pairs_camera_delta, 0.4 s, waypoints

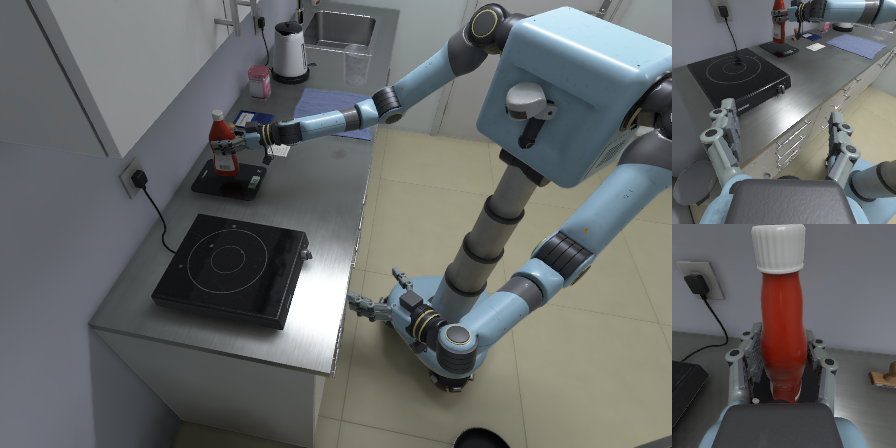R -366 -255 1182, -99 10 11, -1 -76 65, 47. L 80 134 842, -59 -38 71, 80 -43 43, 104. Camera 916, 5 -65 -76

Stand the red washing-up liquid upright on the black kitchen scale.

R: position x=-15 y=+8 z=+14 rotation rx=+0.1 ry=+0.8 rz=+0.4 grip=-9 | L: position x=+1 y=+0 z=+0 rotation rx=+0.0 ry=-0.4 rz=-0.1
